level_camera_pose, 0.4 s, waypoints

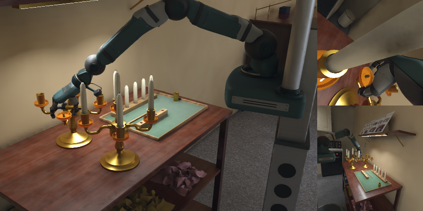R -354 559 1190, -16 95 27, -91 -3 -41, 42, tips 15 8 124, 15 86 125, 7 43 74. Base. Camera 1503, 1 40 92, 100 -2 0
R411640548484595527409497459042t500500500i500500500m500500500 B500500500

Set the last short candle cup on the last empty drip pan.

R412627548484595527409497459042
